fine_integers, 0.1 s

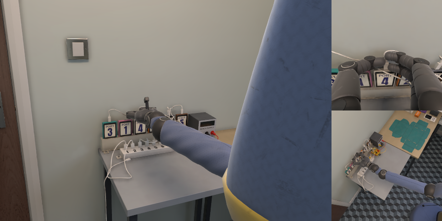R 1038 -463 165, 89 -41 -20, -42 -91 0, 0, tips 0 -14 158, 15 4 160, -15 13 160. Base. Camera 48 349 602, 67 -67 -31, -70 -72 4
103845,-46317,16461,21888,-4789,17901,31,0,-1429,15808,1517,386,15982,-1517,1318,15999,0,0,0

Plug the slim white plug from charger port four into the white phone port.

103821,-46282,15380,22264,-4815,17446,0,0,-302,15198,1517,-513,15479,-1517,204,15499,-3,-6,-5
